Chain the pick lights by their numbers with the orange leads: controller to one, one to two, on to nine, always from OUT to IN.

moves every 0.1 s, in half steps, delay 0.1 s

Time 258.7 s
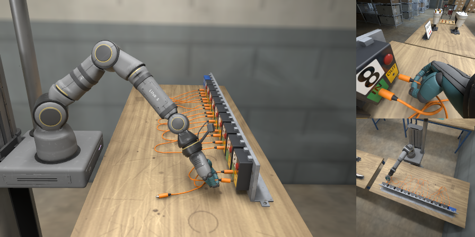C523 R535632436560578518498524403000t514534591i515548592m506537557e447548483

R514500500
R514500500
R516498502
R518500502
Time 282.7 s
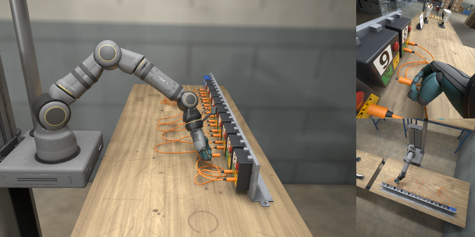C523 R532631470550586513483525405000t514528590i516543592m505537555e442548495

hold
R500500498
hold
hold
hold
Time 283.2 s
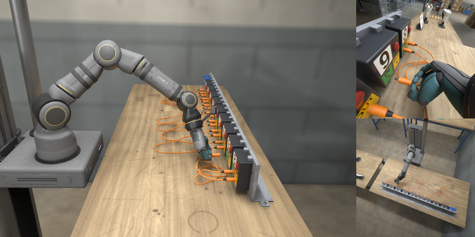C523 R532631470551585513483524404000t514528590i517543592m506536556e442548495

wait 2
R508498498500504506500
R514498498500506510500
R518498498502508512500
R516498498502506510500
R516498498
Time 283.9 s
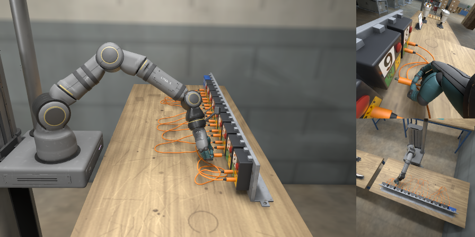C523 R534631470546588512479524405000t514528590i517543592m506536556e445552494

R514498498
R510500498500496498500
R508498500500490496500
R506500500500480492500
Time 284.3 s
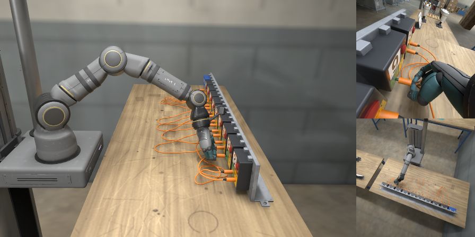C523 R536631470545588512479524405000t514528590i517543592m506536556e447553493

R506498498500474490500
R504500498500476490500
R506500498500480492500
R510500502500488494500t501504499i500496498
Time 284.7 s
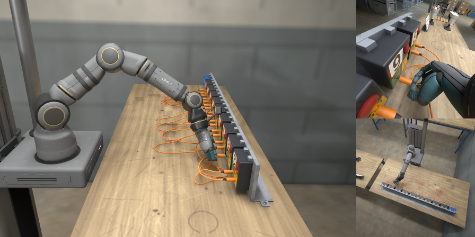C523 R537631470548586518493524403000t514528590i517544592m506536556e444549493

R516500504
R520500506500498498500m500501499
R522500504
R520500504t501504499i501495497
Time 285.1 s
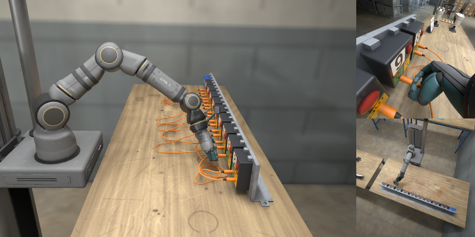C523 R538631471549585520497524403000t513529590i516545593m506537556e445550493

R516500502
hold
R508498502
R500498498
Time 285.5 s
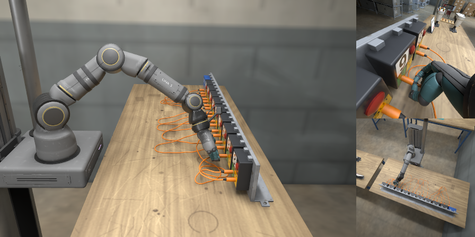C523 R539632471549585520497524403000t512530590i516545593m506537555e446551492

R492498496
R492498496
hold
Rt501502499i501496498
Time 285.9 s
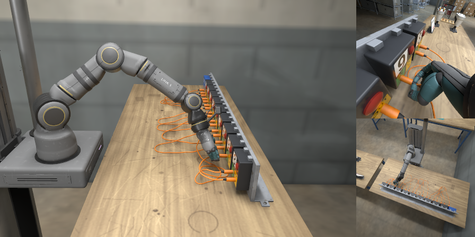C523 R539631470549585520498524403000t514529590i516544592m506537555e445550492

Rt501503499
Ri501495497
Rt501504498
hold
Rt500504498
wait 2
R498498498t500498501i500503500m500500501
R496496498t499488503i498517502m500499503
R488484498t498481503i497525502m500500503
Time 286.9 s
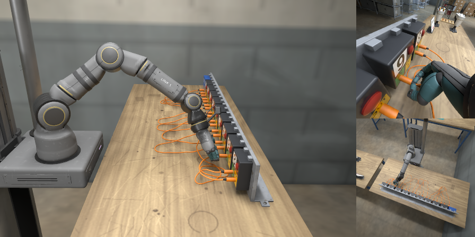C523 R538631470549585520497524403001t515528591i516545592m506537556e444550492

R474468498t498482502i497523501m499499506
R448450498t499487500
R422436496t499494499
R404426496t500498499
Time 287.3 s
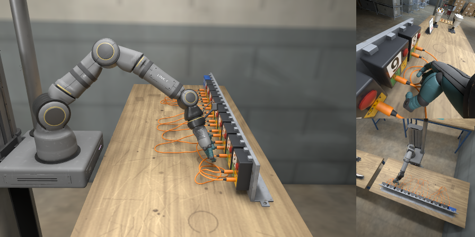C523 R532625470549585520498524403032t513508593i513570594m505536562e436542492

R396420496500500502500
R398420496
R404424496
R424440496
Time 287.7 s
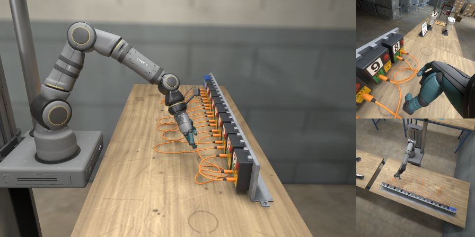C523 R514611470549585520498524403034t513507593i513571594m505536562e418529484

R446458496
R472476498
R488488498
hold
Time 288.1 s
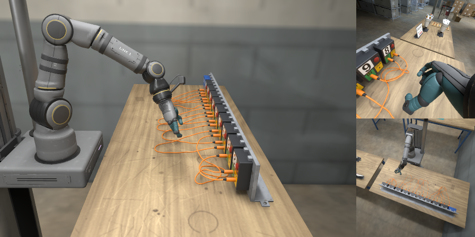C523 R505604469549585520497524403034t513507593i512571594m505536562e410526476

hold
hold
hold
hold
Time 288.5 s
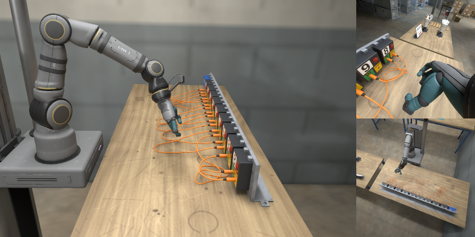C523 R505604469548585520497524403034t513507593i512571594m505536562e410526476

hold
hold
hold
hold
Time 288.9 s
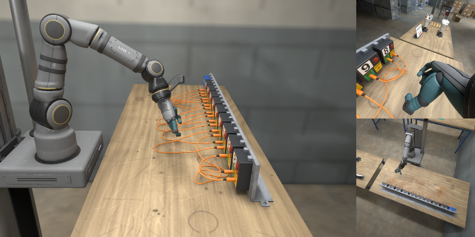C523 R505604469548585520497524403034t513507593i512571594m505536562e410526476

done
